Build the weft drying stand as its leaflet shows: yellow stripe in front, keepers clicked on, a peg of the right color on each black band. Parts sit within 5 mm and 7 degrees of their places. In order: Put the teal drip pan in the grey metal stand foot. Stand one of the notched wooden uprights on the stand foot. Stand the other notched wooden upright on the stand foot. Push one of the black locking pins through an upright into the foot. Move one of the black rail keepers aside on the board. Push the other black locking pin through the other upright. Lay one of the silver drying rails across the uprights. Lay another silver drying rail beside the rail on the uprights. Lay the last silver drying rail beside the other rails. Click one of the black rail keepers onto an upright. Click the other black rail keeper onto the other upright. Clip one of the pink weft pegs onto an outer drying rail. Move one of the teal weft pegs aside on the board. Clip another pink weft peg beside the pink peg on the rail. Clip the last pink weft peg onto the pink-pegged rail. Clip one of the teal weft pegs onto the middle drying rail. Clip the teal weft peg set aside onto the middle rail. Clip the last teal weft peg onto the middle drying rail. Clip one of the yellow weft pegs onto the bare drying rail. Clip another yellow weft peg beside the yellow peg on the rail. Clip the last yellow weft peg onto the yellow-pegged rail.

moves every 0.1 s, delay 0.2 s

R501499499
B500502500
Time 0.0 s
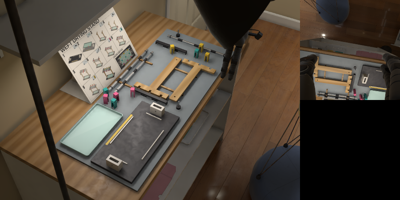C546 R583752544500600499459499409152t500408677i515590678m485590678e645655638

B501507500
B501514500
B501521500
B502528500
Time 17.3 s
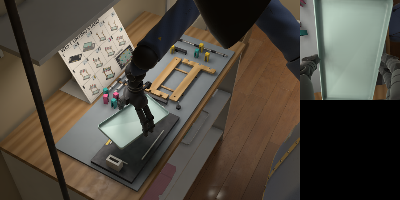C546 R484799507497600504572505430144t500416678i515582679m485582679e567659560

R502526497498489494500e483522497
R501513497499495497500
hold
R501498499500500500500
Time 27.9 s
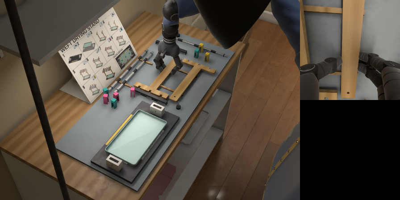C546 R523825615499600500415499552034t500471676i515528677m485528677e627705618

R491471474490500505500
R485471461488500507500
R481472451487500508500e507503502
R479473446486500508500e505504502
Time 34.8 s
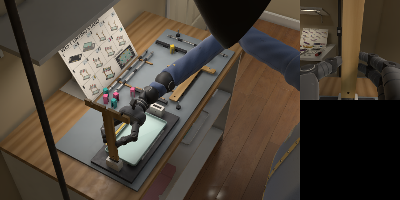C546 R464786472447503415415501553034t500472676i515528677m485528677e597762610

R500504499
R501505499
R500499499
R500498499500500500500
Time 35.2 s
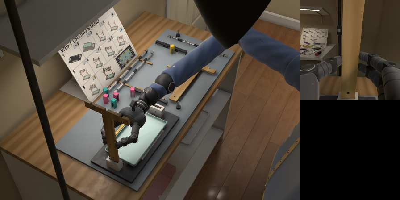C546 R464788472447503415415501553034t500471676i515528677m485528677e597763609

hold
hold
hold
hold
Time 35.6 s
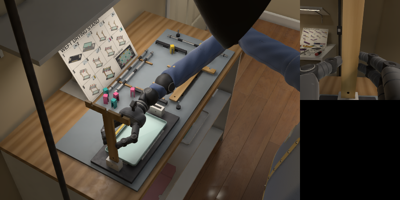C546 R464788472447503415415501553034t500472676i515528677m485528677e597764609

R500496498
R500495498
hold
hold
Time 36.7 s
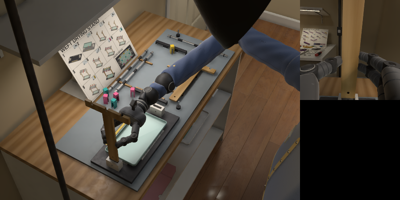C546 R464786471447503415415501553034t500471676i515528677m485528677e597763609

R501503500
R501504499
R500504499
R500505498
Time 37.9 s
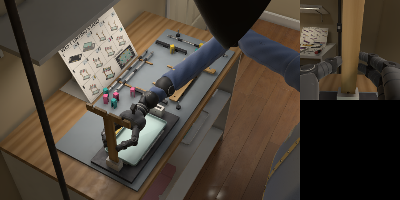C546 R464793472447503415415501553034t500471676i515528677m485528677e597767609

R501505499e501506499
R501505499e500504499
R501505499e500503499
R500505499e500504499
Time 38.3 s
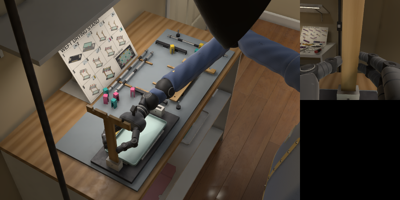C546 R464795472447503415415501553034t500471676i515528677m485528677e597768608

R500505498e500504499
R501505498e500504499
Re500502499
hold
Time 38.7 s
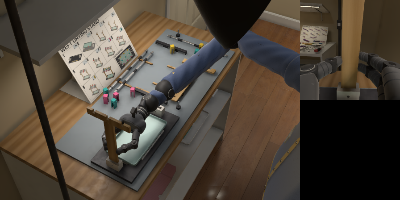C546 R464797472447503415415501553034t500471676i515528677m485528677e597769608

R500499499
hold
hold
hold
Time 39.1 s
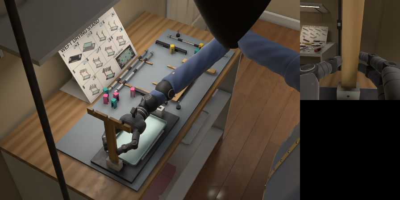C546 R464797472447503415415501553034t500471676i515528677m485528677e597769608

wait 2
Rt500513496i500489497m500488497
Rt500502500i500498500m500498500
Rt500499500i500501500m500501500
Rt500498500i500503500m500503500
Rt500497500i500504500m500504500
Rt500494500i500506500m500506500
Rt500490500i500509500m500509500
Ri500508500m500508500
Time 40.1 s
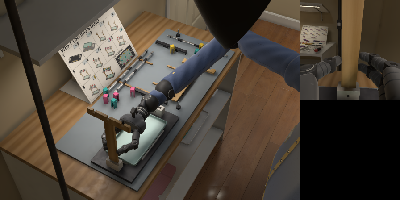C546 R464798472447503415415501553043t500466676i515532678m485532678e597769608

hold
hold
hold
hold
R506498507t500501500m500499500
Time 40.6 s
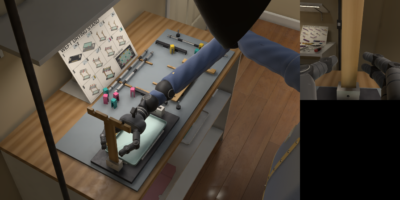C546 R464797472447503415415501553059t500458676i515540678m485540678e597769608

R511498516t500506500i500496500m500496500
R514498521504499503500t500502500i500498500m500498500
R513497519508498506500t500508499i500494499m500494499
R514494522515496510500t500498500i500501500m500501500e516470513
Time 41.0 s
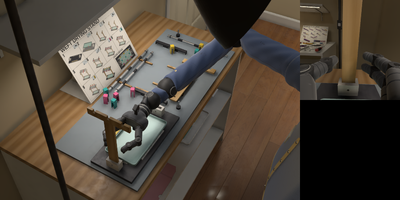C546 R467797477447503415415500553055t500461676i515538678m485538678e601768610

R517491525520494513500e517459514
R519489528523493515500e520455514
R520489528524492516500e520454512
R520490529525491516500
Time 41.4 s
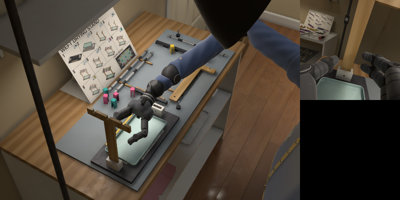C546 R474795487450515414414475545055t500461676i515538677m485538678e608757615

R519491529525490515500
R520493529525489515500
R520495529524488516500
R520497529524487515500e518464504
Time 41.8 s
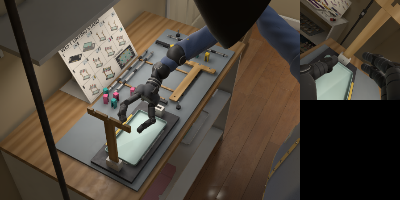C546 R483793500455533417420443520056t500460676i515539678m485539678e617739620

R520497529524486514500e514464501
R520497529524485514500e514466500
R521499529523484513500e513470499
R521500529523483512500e511472498
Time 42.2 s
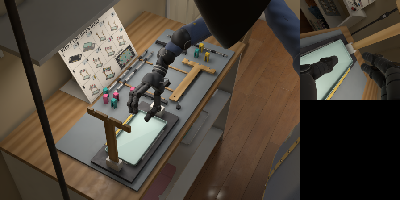C546 R492792514460553425437425480056t500460676i515539678m485539678e627722621

R520500530523483512500e512471498
R521502530523482511500e510472497
R521502530522481510500e508473496
R521503530521479509500e505475495
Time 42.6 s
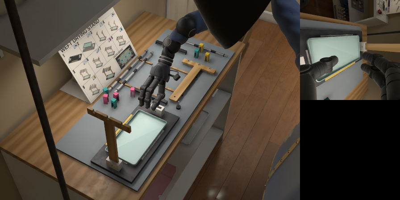C546 R500794526465567434458426447056t500460676i515539678m485539678e632713621

R521505530521478509500e505476495
R521506530521478508500e503477494
R522506531521477507500e503481495
R522507531520477505500e502492498
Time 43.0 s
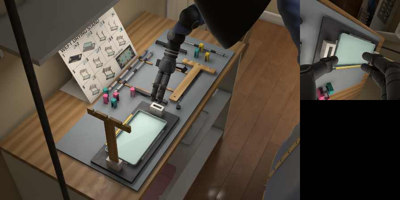C546 R511797541473582449492445417056t500460676i515539678m485539678e637701619

R522508531519476504500e500494498
R522509531518475503500e499497499
R522510532518475502500e498501500
R523513533518475501500e496497498
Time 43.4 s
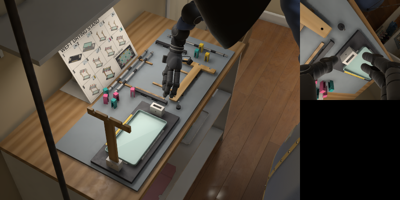C546 R521801555481591464527470409056t500460676i515539678m485539678e639699618

R523514534517474500500e497491497
R524515534516473499500e496490496
R524517535516473497500
R522518532514475496500
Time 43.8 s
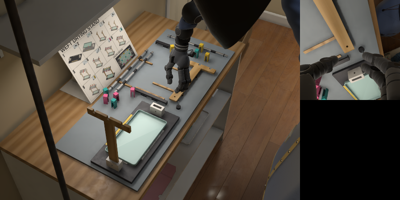C546 R529807569489597479556488418056t500460676i515539678m485539678e640697618

R519518527512477496500
R512515517510481497500
R506510508508487498500e487495496
R502505501505493498500
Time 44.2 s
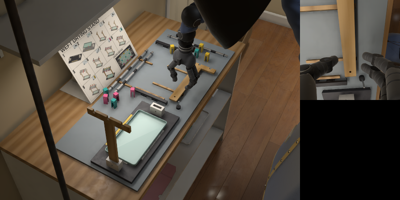C546 R538815582498600494581498441056t500460676i515539678m485539678e639695617

hold
hold
hold
R500507501500500501500
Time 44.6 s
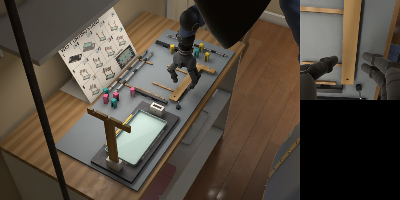C546 R539817583500600499586499449056t500460676i515539678m485539678e635693616

R499516501e500518506
R499518501e499523507
R500513500e500520506
R501506499
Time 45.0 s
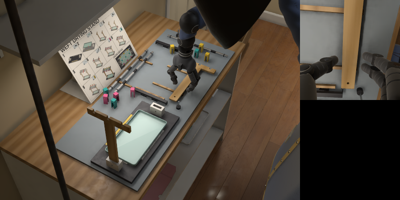C546 R539822584500600499586500449056t500460676i515539678m485539678e634696617

R501501498
hold
hold
Rt500504500i500497500m500496500
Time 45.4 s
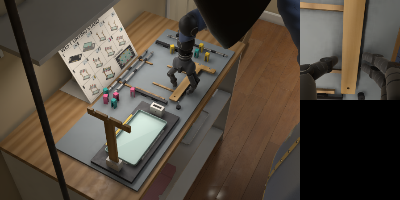C546 R539825584500600499586500449056t500460676i515539678m485539678e634701618

Rt500511500i500489500m500488500
Rt500511500
Rt500502500i500499500m500499500
Rt500506499i500496500m500495499
Rt500515495i500489497m500489497
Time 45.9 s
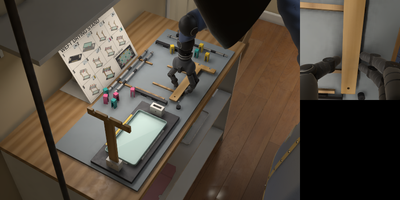C546 R539825584500600499586500449040t500468676i515531678m485530678e634701618

Rt500525491i500481494m500481494
Rt500523491i500482494m500481494
Rt500524491i500482494m500481494
Ri500482495
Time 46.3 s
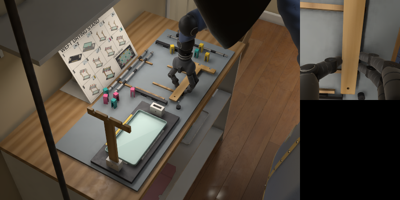C546 R539825584500600499586500449034t500472675i515528677m485528677e634701618

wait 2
R500489498500501500500
R500480498499502500500
R499476497496507501500
R498477496492514501500
R496477494488519501500
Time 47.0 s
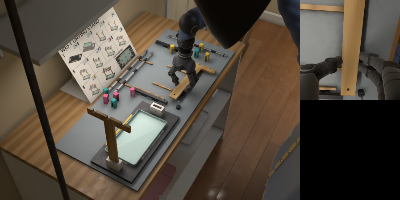C546 R539820584499600498585499447034t500472675i515529678m485528677e637700619

R493476491485522500500e518508504
R492477489484524499500e517508504
R491478487484524499500
R491480488485523498500
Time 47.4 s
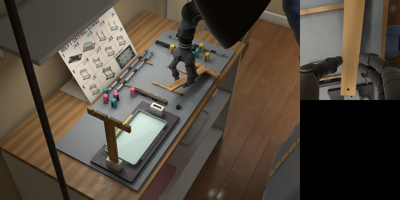C546 R537812581496598483569491428034t500472675i515529678m485528677e643702620

R492482489484523496500
R493484488484522495500
R493485488483522495500
R492485488483522494500e514516504
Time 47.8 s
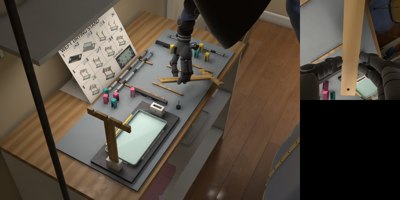C546 R533804576489592463541470414034t500472675i515529678m485528677e649706622

R493486489482522492500e512515503
R492486488482522491500e511517503
R492488488482521491500e512518503
R492489488481520490500
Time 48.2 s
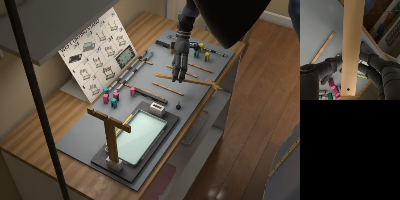C546 R529797571483582446509447416034t500472675i515528678m485528677e655712623

R493490488481520489500
R493491488481519488500
R493491487480518488500
R492491487480518487500
